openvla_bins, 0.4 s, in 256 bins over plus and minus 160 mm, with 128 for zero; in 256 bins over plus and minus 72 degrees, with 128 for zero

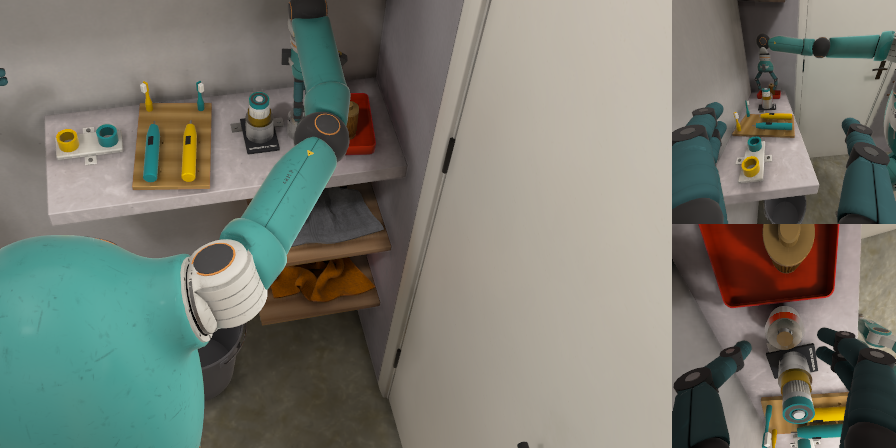R -70 -258 1761, -7 60 80, 4 80 -60, 73, tips 0 -46 146, 12 44 147, -12 44 147. L -621 -211 1536, 98 -2 18, 11 83 -54, 126, tips 0 75 145, 12 -74 147, -12 -74 147. Base. Camera 1357, 6 -60 -80

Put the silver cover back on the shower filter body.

127 138 142 128 128 128 132 128 133 128 128 124 128 128 124 128 128 128 128 128 128 128 255 128 128 128 128 128 128 128 128 128 128 128 128
